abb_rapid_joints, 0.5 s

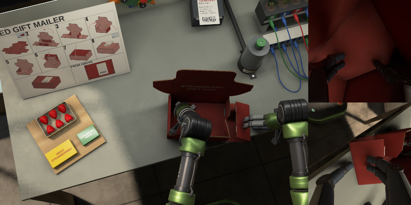R joints 10 -5 106 -4 -102 -78, 453 -212 829, 23 54 -81, 30 75 59, 30, tips 0 -24 146, 12 24 146, -12 23 146. L joints -28 7 90 -24 -63 -115, 542 -17 821, 10 -29 -95, 90 43 -4, 66, tips 0 41 145, 12 -42 146, -12 -42 147. Torso joints 658. Base. Camera 231 211 2168, 29 -8 -95, -27 -96 0
T_ROB_R: MoveAbsJ [9.7,-4.7,105.7,-4.0,-101.6,-78.2], vmax, fine, tool0;
T_ROB_R: g_MoveTo 30.5;
T_ROB_R: Set_thumb [0.0,-23.8,145.6];
T_ROB_R: Set_index [11.5,24.3,146.3];
T_ROB_R: Set_middle [-11.5,23.2,146.3];
T_ROB_L: MoveAbsJ [-28.2,7.1,89.8,-23.7,-62.9,-114.9], vmax, fine, tool0;
T_ROB_L: g_MoveTo 66.3;
T_ROB_L: Set_thumb [0.0,41.4,144.7];
T_ROB_L: Set_index [11.5,-42.0,145.6];
T_ROB_L: Set_middle [-11.5,-42.1,146.7];
Set_torso [657.6];
Set_base [0.0,0.0,0.0];

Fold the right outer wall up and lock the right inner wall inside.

T_ROB_R: MoveAbsJ [7.1,-4.3,104.7,-3.9,-101.4,-74.7], vmax, fine, tool0;
T_ROB_R: g_MoveTo 30.6;
T_ROB_R: Set_thumb [0.0,-23.8,145.7];
T_ROB_R: Set_index [11.5,23.8,146.8];
T_ROB_R: Set_middle [-11.5,23.5,146.4];
T_ROB_L: MoveAbsJ [-28.0,7.2,87.9,-23.1,-62.2,-114.6], vmax, fine, tool0;
T_ROB_L: g_MoveTo 70.0;
T_ROB_L: Set_thumb [0.0,43.4,145.6];
T_ROB_L: Set_index [11.5,-44.3,146.6];
T_ROB_L: Set_middle [-11.5,-42.2,146.7];
Set_torso [656.7];
Set_base [-0.1,-0.1,0.0];
